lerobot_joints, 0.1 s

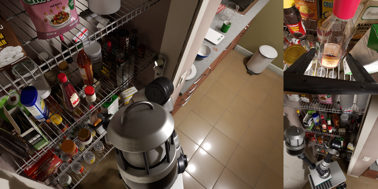R joints -14 37 47 139 -144 41 -44, 324 406 127, 47 52 -71, 74 -67 0, 96. Torso joints 292. Camera -187 204 1248, 54 -7 -84, 0 -100 8
{"j1.pos": -13.7, "j2.pos": 36.9, "j3.pos": 47.3, "j4.pos": 138.8, "j5.pos": -143.5, "j6.pos": 41.2, "j7.pos": -43.9, "grip.pos": 75, "t1.pos": 291.5}

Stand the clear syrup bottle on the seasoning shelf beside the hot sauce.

{"j1.pos": -15.1, "j2.pos": 39.4, "j3.pos": 45.7, "j4.pos": 135.4, "j5.pos": -143.6, "j6.pos": 40.7, "j7.pos": -45.5, "grip.pos": 75, "t1.pos": 291.5}
